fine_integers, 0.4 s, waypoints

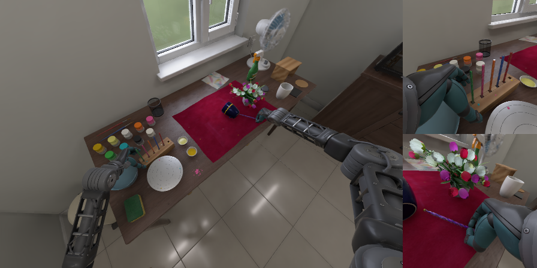R 632 -561 -3, 21 20 -96, 75 -66 3, 0, tips 17 37 107, 19 54 109, 6 44 74, -10 40 66. L 565 173 79, 9 -45 -89, -98 -20 1, 82, tips 15 2 125, 21 -95 125, 4 -95 125, -12 -96 122. Head -20 58. Camera 225 -24 703, 50 -18 -84, -34 -94 0
63152,-56116,-258,-27443,-12539,-4292,0,1743,3662,10683,1876,5354,10858,642,4354,7405,-1005,4024,6571,56530,17350,7947,21666,-17645,5153,8150,1507,162,12453,2097,-9473,12497,412,-9503,12522,-1245,-9615,12152,-3453,10055

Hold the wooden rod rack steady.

62885,-56199,1022,-27444,-12539,-4285,49,1744,3842,10492,1976,5054,10658,650,4366,6882,-1005,4129,6195,56515,17365,7942,21667,-17645,5150,8188,1521,194,12450,2093,-9495,12480,409,-9521,12522,-1249,-9633,12155,-3424,10053
